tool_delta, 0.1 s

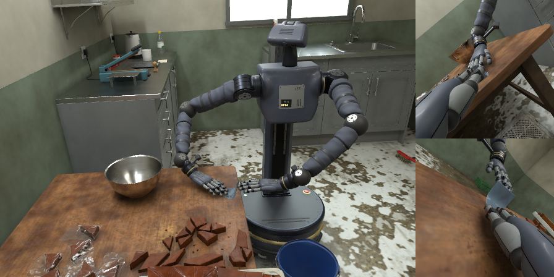R -26 876 1255, 23 95 -22, 78 -32 -54, 30, tips 55 104 74, 27 144 97, 4 153 102, -18 145 98, -39 122 85. L 190 844 1180, -40 91 10, 89 41 -22, 30, tips 55 -104 75, 27 -144 97, 4 -153 102, -18 -145 98, -40 -123 85. Camera 1433, -2 42 91, 100 5 0

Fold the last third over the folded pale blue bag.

R500500502501500500498t500500500i500500500m500496505r500500499l500500500 L499498500500500500499t500500500i500500500r500500500
